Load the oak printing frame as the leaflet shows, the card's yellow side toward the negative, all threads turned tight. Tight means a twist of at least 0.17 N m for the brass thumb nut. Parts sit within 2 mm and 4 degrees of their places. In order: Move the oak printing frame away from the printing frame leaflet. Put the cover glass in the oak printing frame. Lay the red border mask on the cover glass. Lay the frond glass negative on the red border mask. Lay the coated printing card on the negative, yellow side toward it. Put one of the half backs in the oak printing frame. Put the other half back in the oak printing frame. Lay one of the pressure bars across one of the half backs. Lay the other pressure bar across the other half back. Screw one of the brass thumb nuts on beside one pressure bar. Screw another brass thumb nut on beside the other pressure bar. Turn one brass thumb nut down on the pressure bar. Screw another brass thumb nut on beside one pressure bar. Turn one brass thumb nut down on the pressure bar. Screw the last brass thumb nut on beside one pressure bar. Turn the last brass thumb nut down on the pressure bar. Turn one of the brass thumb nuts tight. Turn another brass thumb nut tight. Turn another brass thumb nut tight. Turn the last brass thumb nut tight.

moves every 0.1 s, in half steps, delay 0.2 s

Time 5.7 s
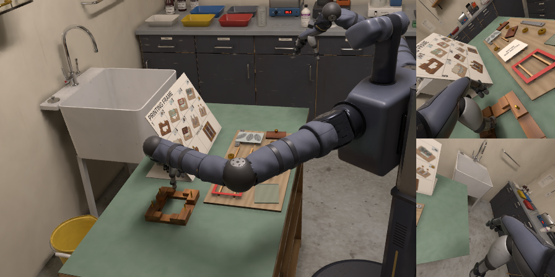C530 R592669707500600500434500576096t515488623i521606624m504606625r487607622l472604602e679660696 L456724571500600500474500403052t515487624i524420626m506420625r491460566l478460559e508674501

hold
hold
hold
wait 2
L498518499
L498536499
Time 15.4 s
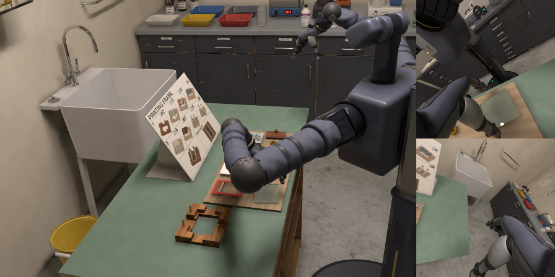C530 R592669707500600500434500576096t515488623i521606624m504606625r487607622l472604602e679659696 L532725564501600500401501511095t515508624i524398625m506398626r490460566l479461559e513669492

L500506500
hold
hold
hold
hold
L498514499
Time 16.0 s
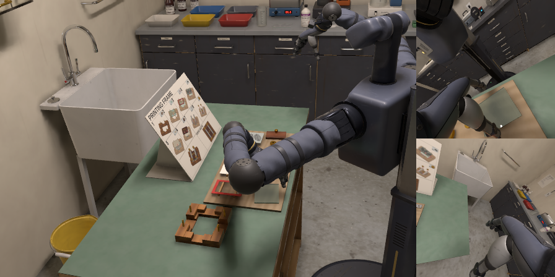C530 R592669707500600500434500576096t515488623i521606624m504606625r487607622l472604602e679659696 L533728564501600500401501513095t515508624i524398625m506398626r490460566l479461559e512671494

L496530501
L496532501
L498526501
L500520500
L500514500
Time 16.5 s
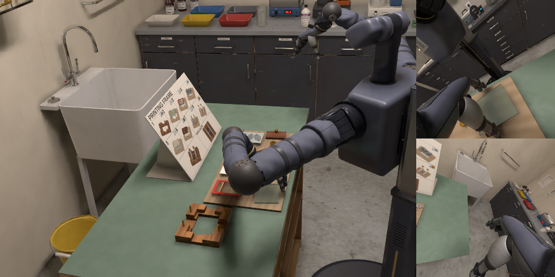C530 R592669707500600500434500576096t515488623i521606624m504606625r487607622l472604602e679659696 L532734564501600500401501513095t515508624i524398625m506398626r490460566l479461559e512672495

L500508500
hold
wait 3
Lt500495500i500506500m500504500
L500502500
L500504500t500495500i500505500m500504500
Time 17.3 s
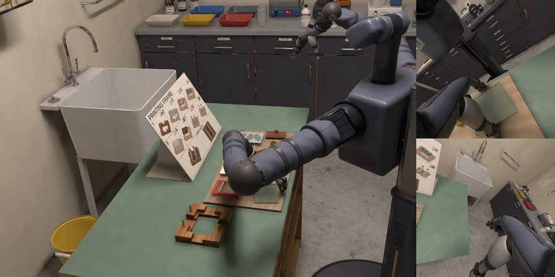C530 R592669707500600500434500576096t515488623i521606624m504606625r487607622l472604602e679659696 L532736564501600500401501513094t515508624i524399625m506398626r490460566l479461559e512673495

L500506500t500495500i500505500m500505500
L500508500t500495500i500505500
Lt500494500i500505500m500505500
L498506499t500493500i500499500m500506500
L498504499t500492501
Lt500498501m500506501
